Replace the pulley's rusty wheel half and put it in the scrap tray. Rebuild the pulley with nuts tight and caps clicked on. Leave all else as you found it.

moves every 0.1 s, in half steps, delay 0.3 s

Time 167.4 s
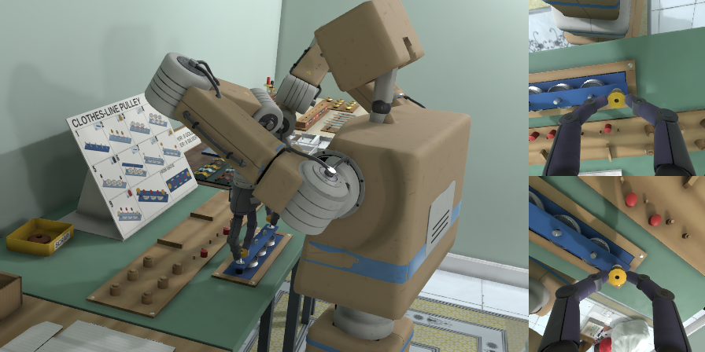C518 R516643602500600501468500595021t500482645i500519646e543545641 L499643552500600500462500408021t500519645i500481646e468552515

R503502499500500500500
hold
L501502498
hold
R500502500499498502500 L502504496
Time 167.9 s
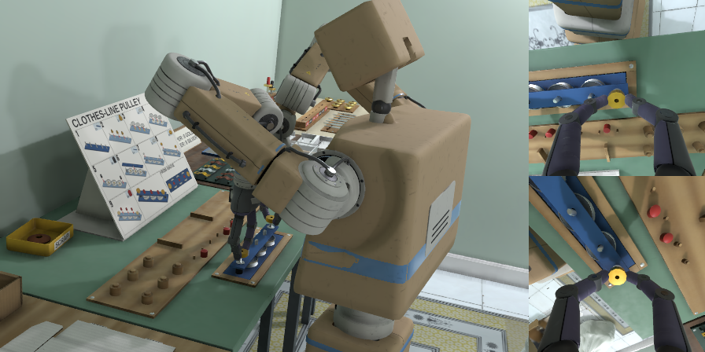C518 R516643602500600501444500583021t500482645i500519646e543545640 L499643552500600500463500407021t500519645i500481646e468553515

R500506500 L502508496
R501510498 L501510498
R503512499 L500512500
R503510499 L501510498
R503506499 L503506499
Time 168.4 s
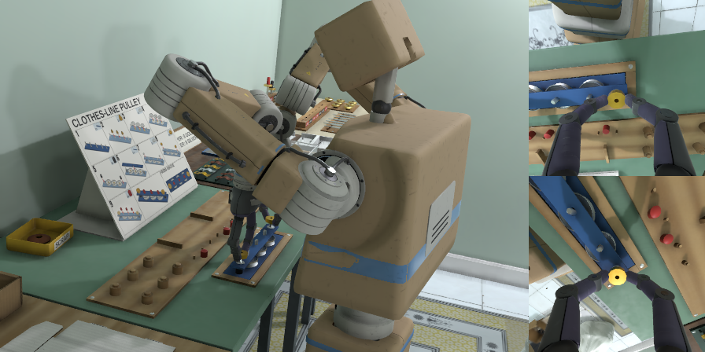C518 R516644602499600500443500582021t500482645i500519646e543545641 L499644552500600500463500407021t500519645i500481646e467553515

hold
hold
R501504498500544500500t500514495i500479492 L503502499500544500500t500486495i500520492
R501504498498590499500i500479491e500504504 L503504499500588500500i500521492
